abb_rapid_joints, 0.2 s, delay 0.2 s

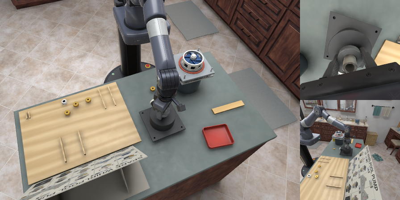R joints 7 64 44 0 72 -46, 680 -78 955, 0 0 -100, 62 -78 0, 53. Torso joints 570. Base. Camera 1114 -317 1782, -51 21 -83, 33 94 3
MoveAbsJ [7.3,63.8,44.4,0.2,71.8,-45.6], vmax, fine, tool0;
g_MoveTo 52.7;
Set_torso [569.9];
Set_base [0.0,0.0,0.0];

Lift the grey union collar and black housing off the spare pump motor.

MoveAbsJ [7.2,64.9,44.8,0.2,70.2,-45.6], vmax, fine, tool0;
g_MoveTo 42.8;
Set_base [0.1,0.0,0.0];
